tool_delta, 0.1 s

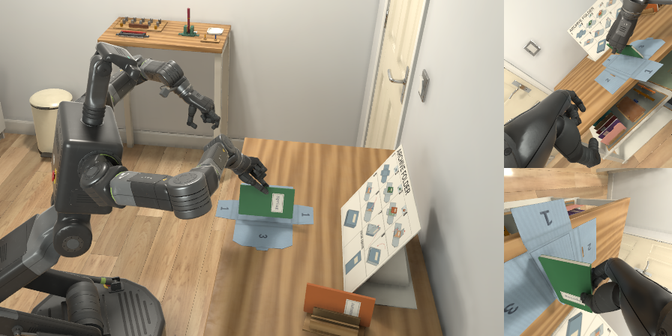R 86 999 1474, 76 60 -27, 5 36 93, 2, tips 15 40 124, 23 56 125, 6 56 125, -10 42 56, -22 42 51. L -122 945 1761, 13 99 -4, -95 14 28, 35, tips 15 -12 111, 15 -81 112, 6 -44 74, -10 -40 66, -21 -39 60. Base. Camera 1098, 2 53 85, 100 -5 0

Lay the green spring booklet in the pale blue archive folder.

R508504505497500498499t503520492i498490496m499490495r500500500l501500501 L500500500500500500499t499500500i500500501m500500500r500500500l500500500 B500500500
